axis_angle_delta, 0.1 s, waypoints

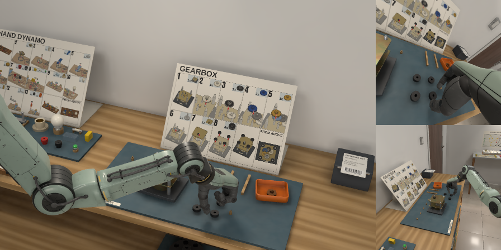R 436 -528 913, 1 0 -100, 79 -62 1, 22, tips 20 28 148, 20 85 150, 8 52 89, -13 48 80. Camera -777 -712 1944, 83 19 -53, 25 -97 4

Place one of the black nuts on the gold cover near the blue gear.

position: -0.1 0.0 -0.8; rotation: -0.05 -0.01 1.00 0.5; gripper: 1.4; thumb: 0.0 0.7 -0.1; index: 0.0 -0.6 -0.1; middle: 0.0 0.0 -0.2; ring: 0.0 0.0 -0.2
